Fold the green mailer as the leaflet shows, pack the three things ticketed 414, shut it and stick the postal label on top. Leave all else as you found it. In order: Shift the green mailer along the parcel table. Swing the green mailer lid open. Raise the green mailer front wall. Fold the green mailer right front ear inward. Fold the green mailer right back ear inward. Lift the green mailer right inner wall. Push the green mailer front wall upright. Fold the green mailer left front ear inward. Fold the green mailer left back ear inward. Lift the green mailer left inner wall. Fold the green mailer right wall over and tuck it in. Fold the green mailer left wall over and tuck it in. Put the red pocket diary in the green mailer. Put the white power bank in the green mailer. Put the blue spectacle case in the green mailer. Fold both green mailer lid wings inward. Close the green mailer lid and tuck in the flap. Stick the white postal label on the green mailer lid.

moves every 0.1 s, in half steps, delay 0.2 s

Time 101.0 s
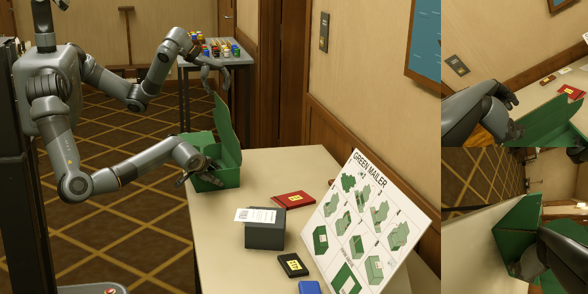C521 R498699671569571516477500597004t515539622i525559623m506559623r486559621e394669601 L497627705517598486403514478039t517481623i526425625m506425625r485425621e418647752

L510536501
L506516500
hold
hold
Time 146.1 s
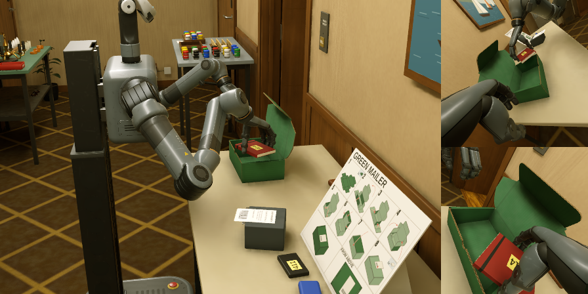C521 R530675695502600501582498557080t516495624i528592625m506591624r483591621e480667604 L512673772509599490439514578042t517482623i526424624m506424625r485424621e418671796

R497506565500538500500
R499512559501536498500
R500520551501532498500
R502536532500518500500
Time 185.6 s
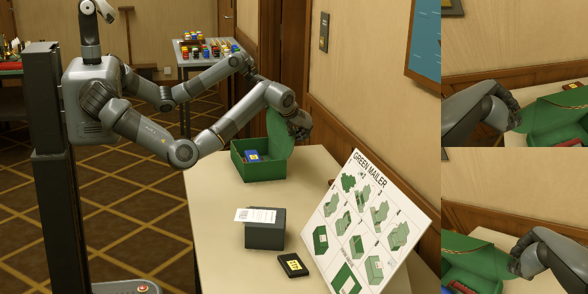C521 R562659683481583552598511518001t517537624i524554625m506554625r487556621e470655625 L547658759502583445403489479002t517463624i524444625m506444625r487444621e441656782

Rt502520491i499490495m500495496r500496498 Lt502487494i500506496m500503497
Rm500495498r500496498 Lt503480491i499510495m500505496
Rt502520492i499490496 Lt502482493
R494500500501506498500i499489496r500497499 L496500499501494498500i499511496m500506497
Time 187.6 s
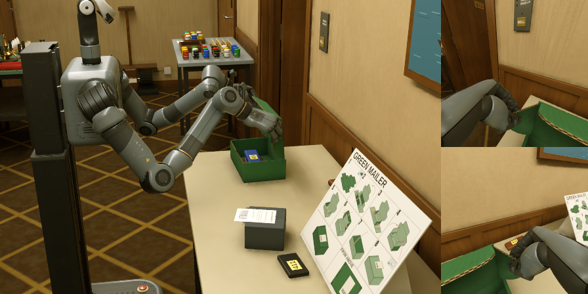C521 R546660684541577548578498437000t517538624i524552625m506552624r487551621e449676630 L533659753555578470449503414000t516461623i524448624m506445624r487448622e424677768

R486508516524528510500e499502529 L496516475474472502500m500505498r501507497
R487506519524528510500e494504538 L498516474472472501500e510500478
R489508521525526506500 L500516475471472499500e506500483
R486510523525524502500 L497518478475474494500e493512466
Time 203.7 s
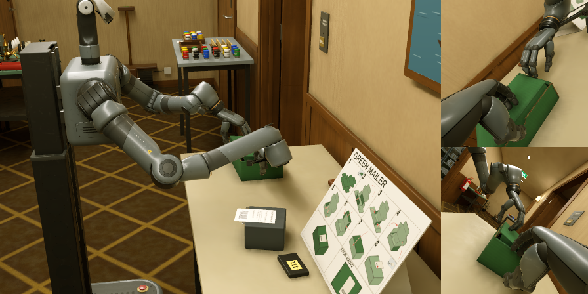C521 R534687682493586551489449585047t516516623i526579625m506579624r485577621e460662611 L512682715506600496402506517043t517483623i526425624m506423624r485423621e429660789

R505416466i500499500m500499500 L504486512499512502500i500504500m500505500r500505500
R497428453499504497500t500504500i500499500m500497500r500497500 L504470525501520492500t500496500
R484452442501516498500t501505500i500498500m500499500 L508472532500528494500t500496500i500503500m500504500r500504500
R472476432503526499500t500501500i500499500r500498500 L513480538500534500500i500503500m500504500r500504500
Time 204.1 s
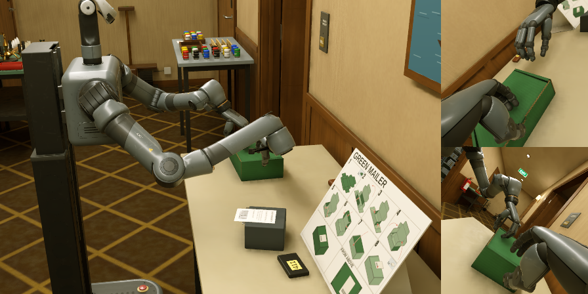C521 R535675677493587549489451586043t516516623i526574625m506576624r485577621e461659607 L513682717497600494403498523036t517480623i526428624m506427624r485427621e431659789

R466492425505532497500t500502500i500498500m500499500 L514484539499534502500t500496500i500503500m500504500r500504500
R463498422506534496500t500500501i500501500 L514486539498536499500t500496500i500503500m500504500r500504500
R459500423506534496500e400520441 L513486538498536499500t500496500i500503500m500504500r500504500
R460500425505534497500 L513484538499534502500t500496500i500503500m500504500r500504500
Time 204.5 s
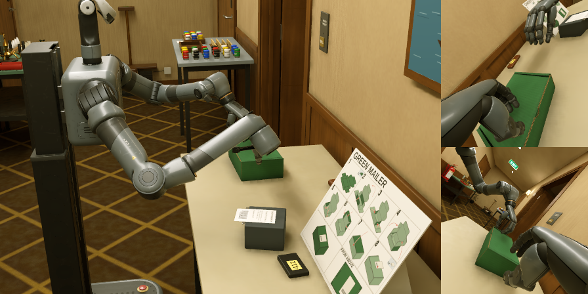C521 R529670661505586551505449586038t517519623i526573625m506575624r485574621e449663595 L516678725496600494411499546027t517476623i525432624m506432624r485432621e429653795

R460502423505536497500 L512484540499534502500t499496500i500503500m500504500r500504500
R462502424505536497500 L512488540497534501500t499496500i500503500m500504500r500504500
R460502423505534497500 L513488538498536499500t500496500i500503500m500504500r500504500
R460502425505534497500 L513486538500536500500t500496500i500503500m500505500r500504500
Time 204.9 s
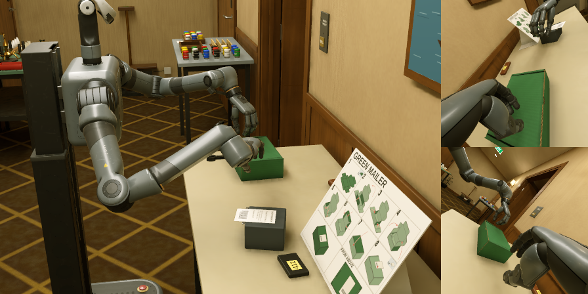C521 R521670645522584550526445580038t517519624i526574625m506574624r485574621e427666584 L519675733494600495426499567018t517471623i525436624m506437624r486437621e430647799

R462502424503536497500 L513486538499536502500t500496500i500503500m500505500r500504500
R462502424504536495500 L513486538499534502500t500496500i500503500m500505500r500504500
R462502424506534496500 L513486538499534502500t500496500i500503500m500505500r500504500
R462502426505534497500 L513486538500536500500t500496500i500503500m500505500r500504500
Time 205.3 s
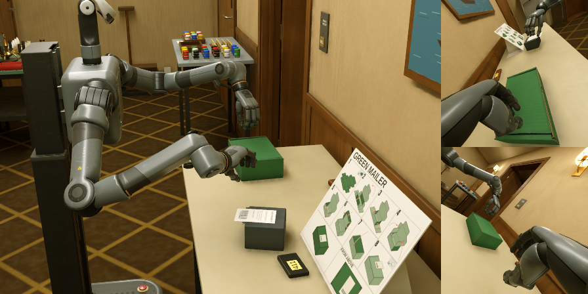C521 R513670628537581545545442568038t517519624i526574625m506574624r485574621e405668582 L521672742492600495446500584009t517466624i525439624m506443624r486442621e433643799

R462502426505534497500 L513488538500536500500t500496500i500503500m500504500r500504500
R462502426503534497500 L510490533499528502500t500495500i500504500r500504500
R462502426503536497500 L505494516499516502500t500495500i500504500
R462500426505536497500 Lt500497500i500504500
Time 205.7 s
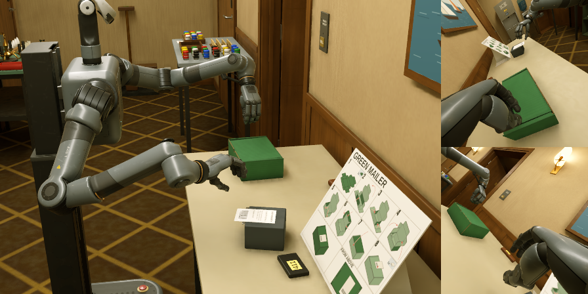C521 R505670611550578537559438552038t517519624i526574625m506574624r485574621e386669587 L524669750490599497470500595000t517461624i524443624m506448625r487447621e439639796

R464500427506536496500 Lt500499500
R466504432504534495500 Lt501494498i500502499m500502499
R475514443504532495500 Lt501491497i500503499m500503499
R487528458504526493500 Lt500495498i500501499m500502499
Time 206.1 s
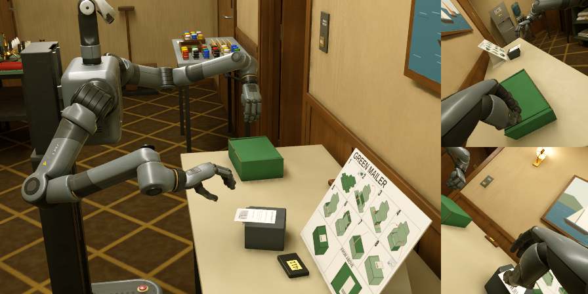C521 R498670595560576525568435532038t517519624i526574625m506574624r485574621e371669595 L524669751490599497474500597000t517459624i524446625m506448625r487449621e441638795

R500542475506512487500
R511554487506502481500
R520560498505500479500 L500500500
R520556504504500482500
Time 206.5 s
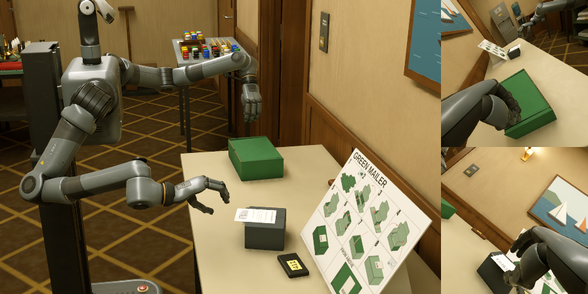C521 R496677586569570519567428520038t517519624i526574625m506574624r485574621e366671605 L524669751490599497474500597000t517458623i524446624m506449625r487449621e441638795

R511530506
R502508501501500498500
hold
hold
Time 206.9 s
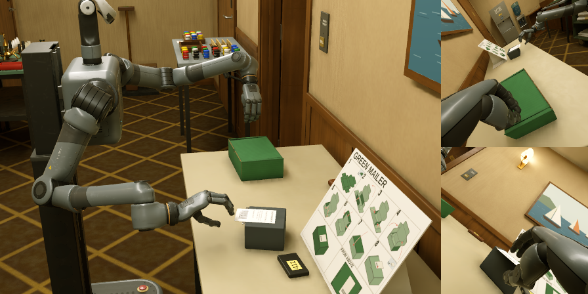C521 R499686587576562520559421518038t517519624i526574625m506574624r485574621e371678612 L524669751490599497474500597000t517458623i524446624m506449624r487449621e441638795

R517500506
R534500511
R540500512
R540500512
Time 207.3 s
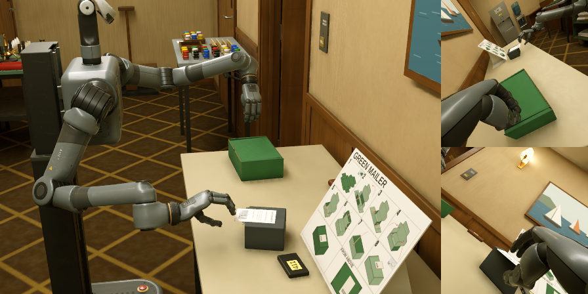C521 R501686588576562521559421518038t517519624i526574625m506574624r485574621e372678612 L524669751490599497474500597000t517458623i524446624m506449624r487449621e441638795

R540500512500502500500
R539500511
R523500508
hold
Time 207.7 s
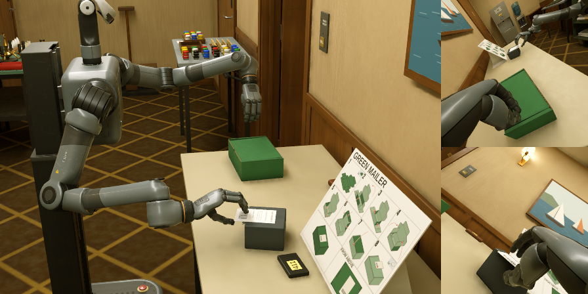C521 R510686590576562520560422517038t517519624i526574625m506574624r485574621e378680609 L524669751490599497474500597000t517458623i524446624m506449624r487449621e441638795

hold
Rt500504499i500497500m500498500r500496500
R500500500t500507499i500495500m500495500r501494500
Rr501494500
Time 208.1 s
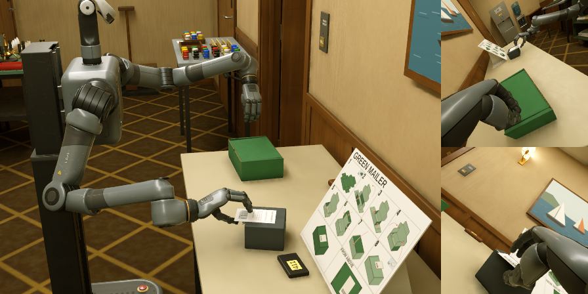C521 R512686591576562520560421517038t517520624i526574625m506574624r485574621e380680608 L524669751490599497474500597000t517458623i524446624m506449624r487449621e441638795

Rt500504500i500495500m500495500r501494499
Rt500503500i500495500m500495500r501494499
Rt500503500i500495500m500495500r501494500
Rt500503500i500495500m500495500
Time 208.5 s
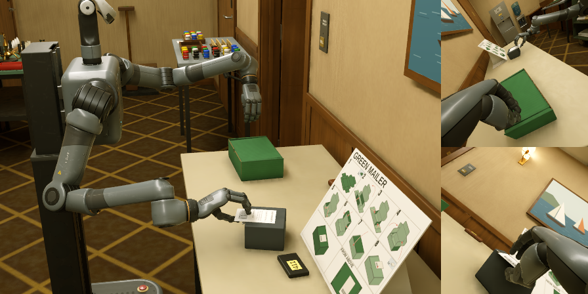C521 R512686591576562520560421517025t517526623i525568625m506568624r486566621e381680608 L524669751490599497474500597000t517458623i524446624m506449624r487449621e441638795

Rt500503500i500495500m500495500r500495500
Rt500503500i500495500m500495500r500495500
Rt500504500i500495500m500495500r500495500
Rt500504500i500495500m500495500r500495500
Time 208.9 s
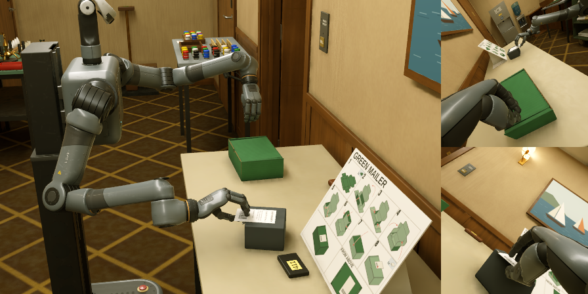C521 R512686591576562520560421517015t517530623i525561625m506561625r486560621e381680608 L524669751490599497474500597000t517458623i524446624m506449624r487449621e441638795

Rt500504500i499495500m500495500r500494500
Rt500504500i499494500m500495500
Rt500504500i500496500m500495500
R500500500t500505500i500500499m500500499
